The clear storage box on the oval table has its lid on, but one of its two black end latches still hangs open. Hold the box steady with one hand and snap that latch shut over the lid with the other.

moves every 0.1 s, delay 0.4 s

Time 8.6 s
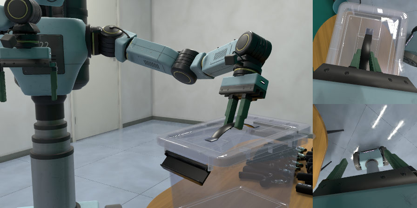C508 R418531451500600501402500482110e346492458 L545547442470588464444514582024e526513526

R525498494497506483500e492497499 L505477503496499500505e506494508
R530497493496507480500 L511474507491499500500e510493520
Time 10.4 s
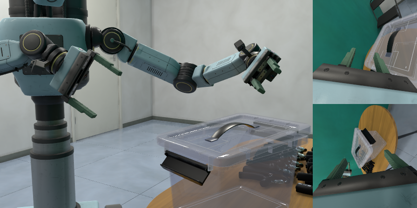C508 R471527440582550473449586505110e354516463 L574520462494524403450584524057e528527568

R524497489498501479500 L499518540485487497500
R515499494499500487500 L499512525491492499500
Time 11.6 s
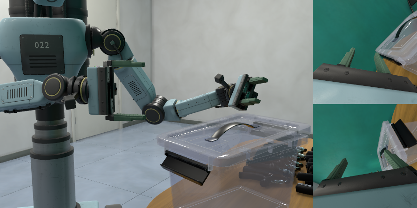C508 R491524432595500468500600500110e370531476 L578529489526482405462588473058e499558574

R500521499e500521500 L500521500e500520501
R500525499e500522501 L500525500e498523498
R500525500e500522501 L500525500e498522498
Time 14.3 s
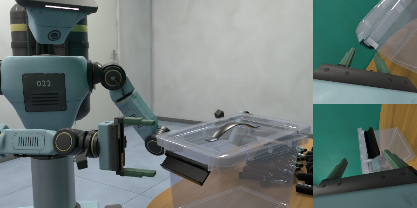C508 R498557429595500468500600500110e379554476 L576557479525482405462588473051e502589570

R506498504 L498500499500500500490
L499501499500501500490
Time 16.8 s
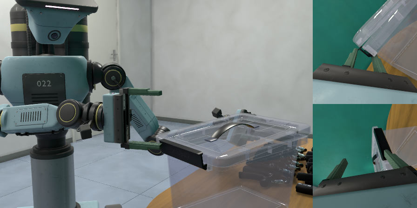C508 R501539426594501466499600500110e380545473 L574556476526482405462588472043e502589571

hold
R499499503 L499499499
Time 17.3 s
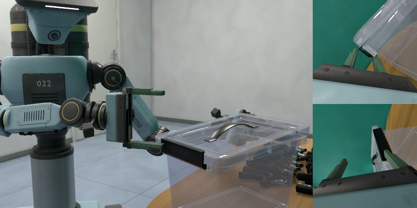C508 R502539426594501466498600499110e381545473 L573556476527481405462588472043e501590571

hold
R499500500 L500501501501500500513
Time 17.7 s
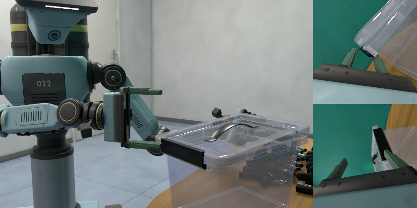C508 R500539426594500467499600500110e380546472 L574555477525481405462588472053e502589570

R477500496 L506509520
R469500495 L508508528500500500524
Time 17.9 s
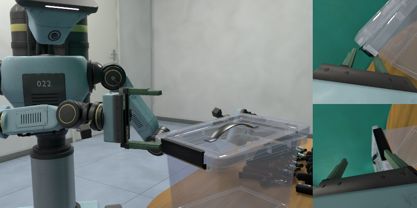C508 R500539426594500467500600500110e380546473 L574555477525481405462588472049e502589570

R464500495 L511495535e502495518
R464500495 L514479538500500500535e509488522
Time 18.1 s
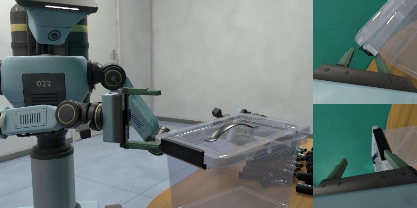C508 R498539426594500467500600500110e377548472 L574556478525482405462588473062e501589571

R465500495 L515470539e512485522
R467501495 L514471537e511486519
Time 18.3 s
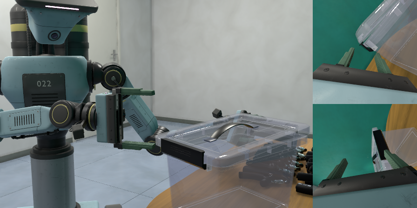C508 R495539425594500467500600500110e374549471 L575558481525482405462588473062e501590572

R479500497 L509482524e507491511
L503494508e503497503
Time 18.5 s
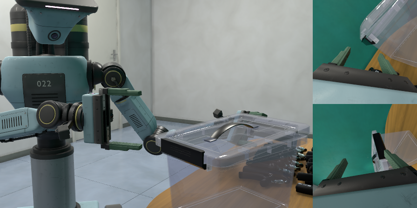C508 R487539424594500467500600500110e367553469 L577558489526482405462588473086e500589576

L501500500
hold
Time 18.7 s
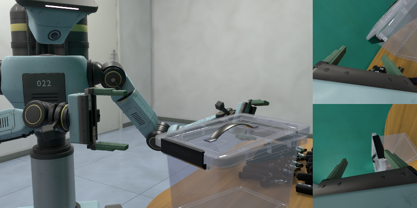C508 R479539423594500467500600500110e359554467 L580551497526482405462588473110e503586581

hold
hold
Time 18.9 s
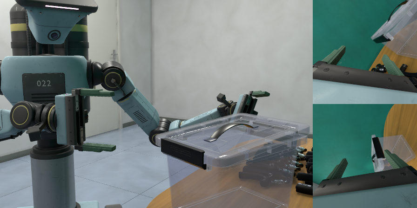C508 R474539423594500467500600500110e354555466 L583547504525482405462588473110e505584584

hold
hold
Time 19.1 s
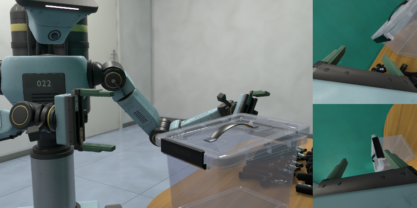C508 R474539423595500467500600500110e354555466 L583547504525482405462588473110e505584584

hold
hold
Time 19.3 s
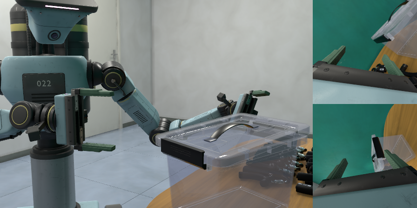C508 R474539423595500467500600500110e354555466 L583547503525482405462588473110e505584584

hold
hold
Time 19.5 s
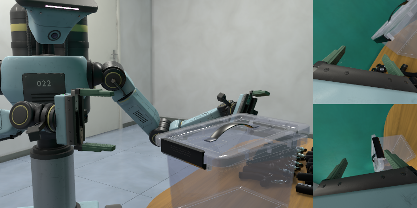C508 R474539423595500467500600500110e354555466 L583547503525482405462588473110e505584583

hold
hold
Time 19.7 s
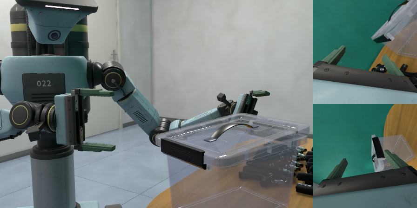C508 R474539423594500467500600500110e354555466 L583547503525482405462588473110e505584583

hold
hold
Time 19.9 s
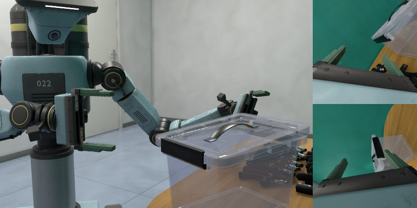C508 R474539423594500467500600500110e354555466 L583547503525482405462588473110e505584583

done
